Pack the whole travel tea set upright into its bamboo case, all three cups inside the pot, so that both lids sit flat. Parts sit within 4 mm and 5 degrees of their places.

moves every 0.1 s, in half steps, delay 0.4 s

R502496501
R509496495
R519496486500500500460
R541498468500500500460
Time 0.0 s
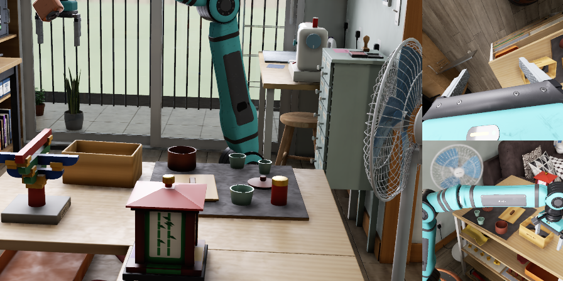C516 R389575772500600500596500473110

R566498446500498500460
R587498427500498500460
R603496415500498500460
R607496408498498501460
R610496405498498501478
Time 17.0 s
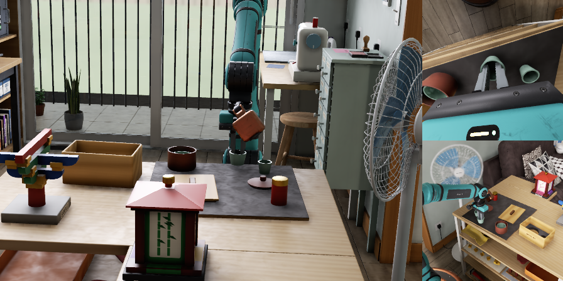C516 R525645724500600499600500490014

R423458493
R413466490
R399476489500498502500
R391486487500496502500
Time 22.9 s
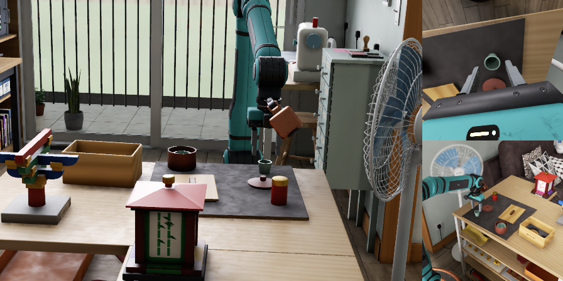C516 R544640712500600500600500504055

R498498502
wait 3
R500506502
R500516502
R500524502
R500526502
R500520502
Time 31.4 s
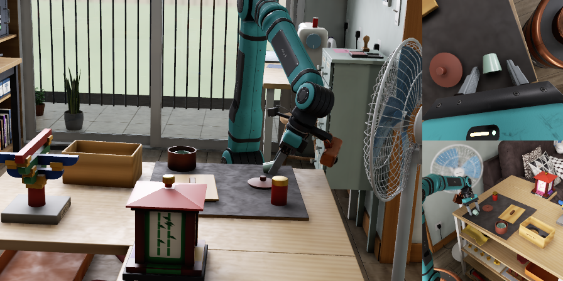C516 R549651711457590509519500598061

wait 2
R499486503
R499474503
R499468503497500495500
R498470501496500490500
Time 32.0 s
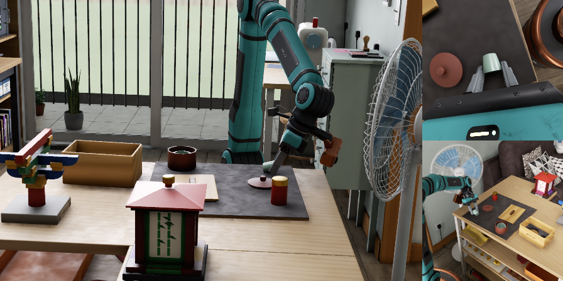C516 R549651711457590509519499598037

R498480501496500481500
R501488502495500475500
R501494502495500466500
R503496501492500459500
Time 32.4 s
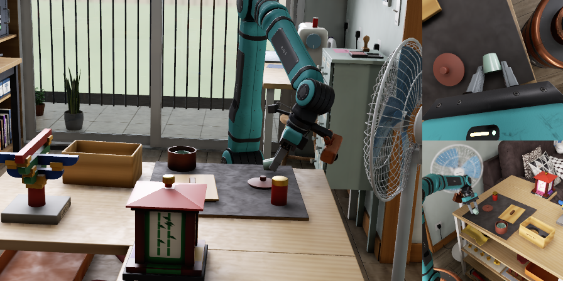C516 R549648711457590509519500598037

R503498501491500453500
R503498501490500452500
R503498501489500453500
R502496501490500453500
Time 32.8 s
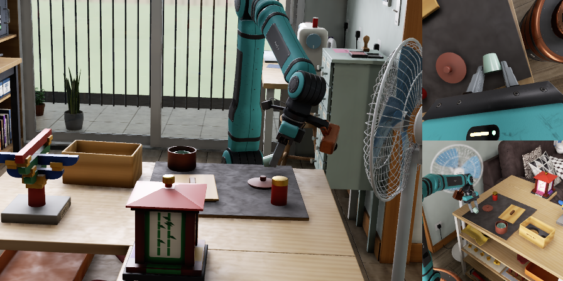C516 R549646711469595506519500598037

R504496501489500453500
R504498501490500453500
R504498500491502453500
R502496500492502452500
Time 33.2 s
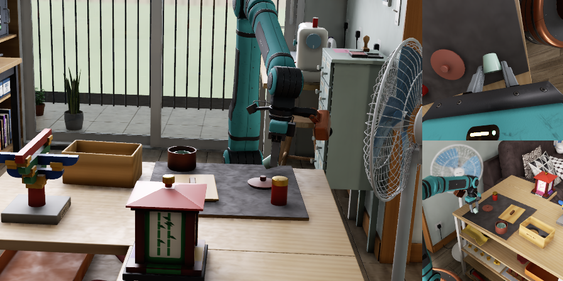C516 R550646711492600502519499598037

R502496500490500454500
R504496502491500453500
R504496502489500452500
R504494501492500452500
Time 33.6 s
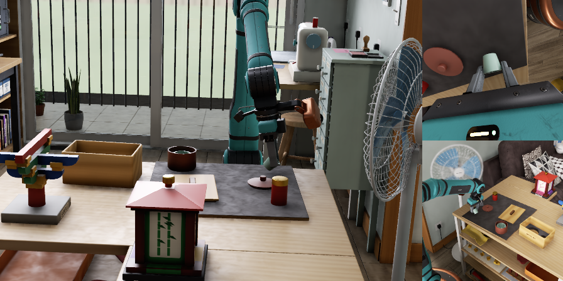C516 R551646711523597496519500598037

R502494500492500453500
R502494499491500454500
R502496501492500458500
R504498501492500461500
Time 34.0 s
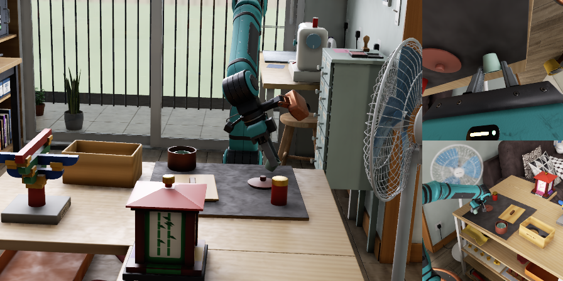C516 R551646711549587491519500598037

R502502501494500470500
R501508503496500479500
R501512503
R501512503
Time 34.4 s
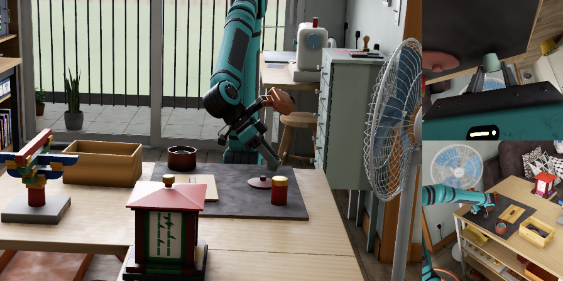C516 R552645711570570487519500598037

hold
R501502503500500500522
hold
hold
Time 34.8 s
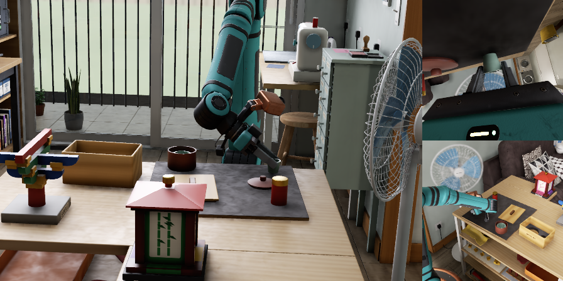C516 R552646711579559485519500598037

hold
hold
hold
R500486500
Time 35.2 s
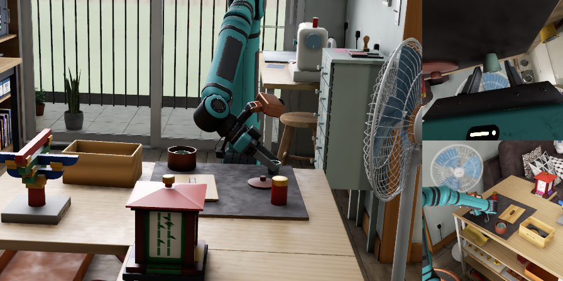C516 R552647711580559485519500598060

R500474500
R500466500500500504500
R499468502501500507500
R499474502503500514500
R499482502505500519500
R499488502503500528500
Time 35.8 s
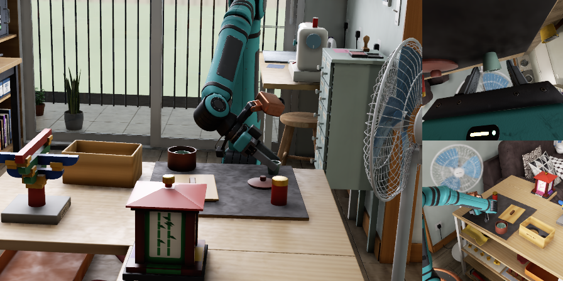C516 R552646711580559485519500598059

R499490502504500532496
R499494502507500537500
R499494502508500541500
R497494501508500545500
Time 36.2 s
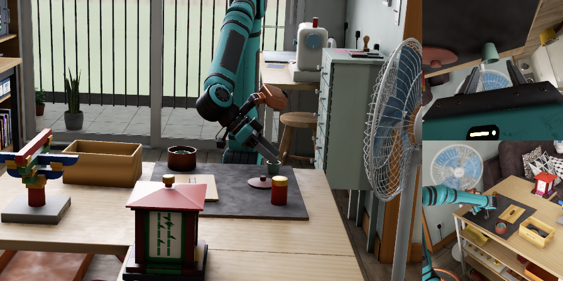C516 R552642711575564486519499598059

R497494503507500546500
R495496503509500546500
R496496501508500547500
R496496501510500548500
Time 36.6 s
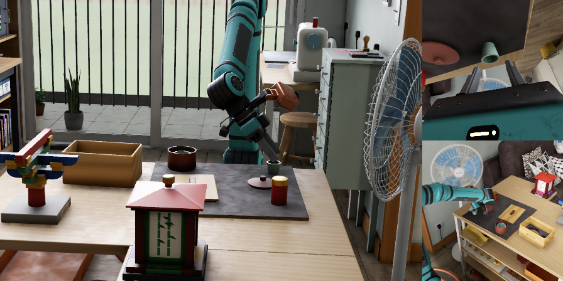C516 R552641711561579489519499598055

R496494501508500547500
R494494502507500545500
R494492502507500540500
R496492502505500532500
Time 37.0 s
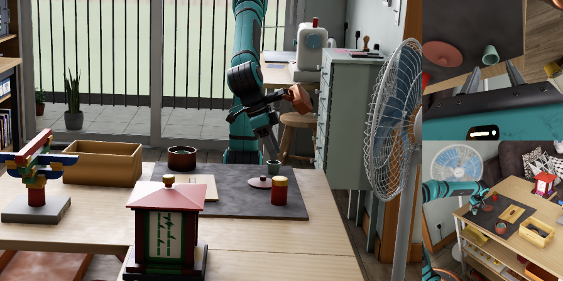C516 R551641711538592493519500598055

R498494502504500524500
R499496504502500514500
R498496502502500510500
hold
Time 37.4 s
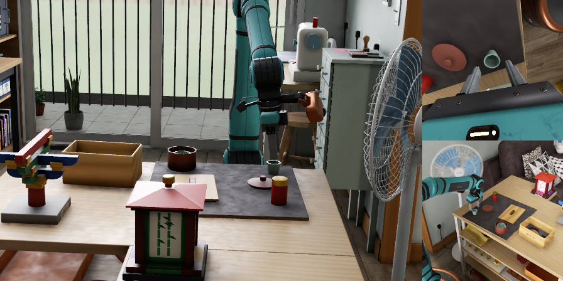C516 R550640711512599498519500598055

hold
hold
hold
R498508502
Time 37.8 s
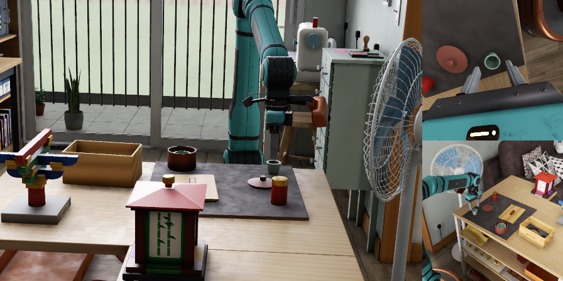C516 R550640711501600500519500598055

R498518502
R498528502
R501530504
R501524504
R500516502
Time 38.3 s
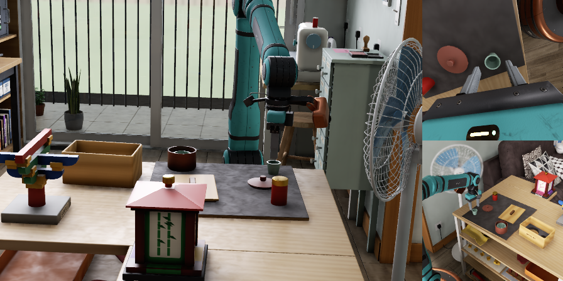C516 R550639711500600500519500598055

hold
hold
hold
R498498502500500500474
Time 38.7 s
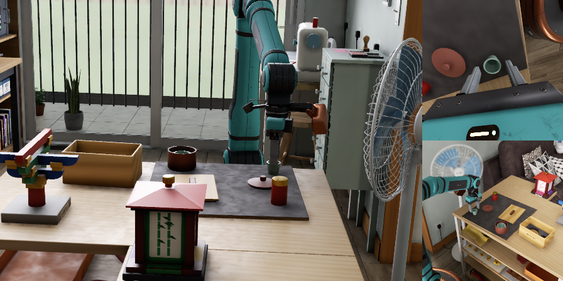C516 R550644711500600500519500598055

hold
hold
hold
hold
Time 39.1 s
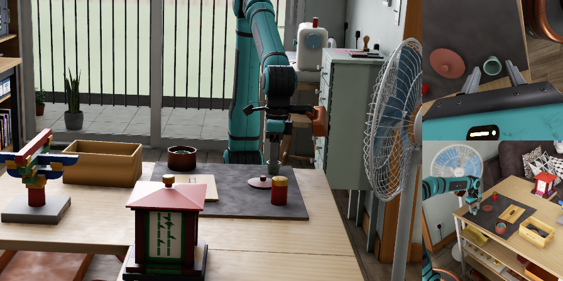C516 R550646711500600500519500598055

R500498502500500498491
hold
hold
R500498502500500500500
hold
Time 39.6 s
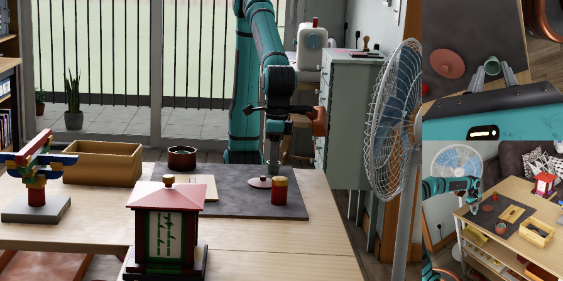C516 R550646711500600500519500598037

R500496502
R498486502
R498470502500502500500
R493452503500506500500
R484442503500512500500
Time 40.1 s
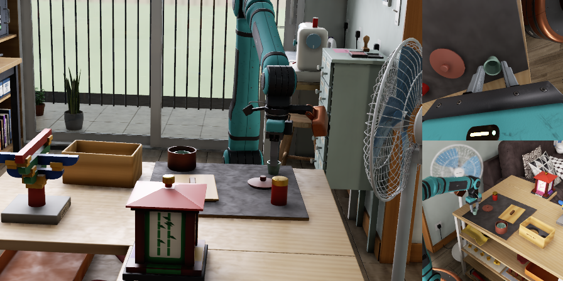C516 R550646711500600500519500598037

R471438506500514500500
R459440507500514500500
R447446509500514500500
R436454509500516500500
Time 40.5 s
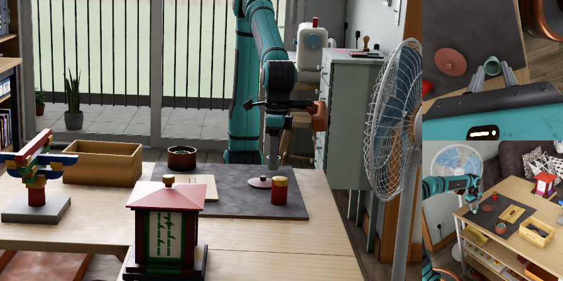C516 R549641711500600500521500598037

R422460510500518500500
R411466511499520503500
R398472516501522502500
R389478516501524502500
